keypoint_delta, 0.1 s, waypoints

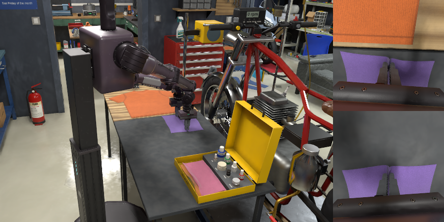R 151 884 1653, 0 100 -1, -96 0 -27, 3. L 98 884 1847, 0 100 0, 96 0 27, 4. Base. Camera 897, 1 42 91, 100 -2 0

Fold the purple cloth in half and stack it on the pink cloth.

R502503499504499502495500499 L500503500503500501494499499 B500499500
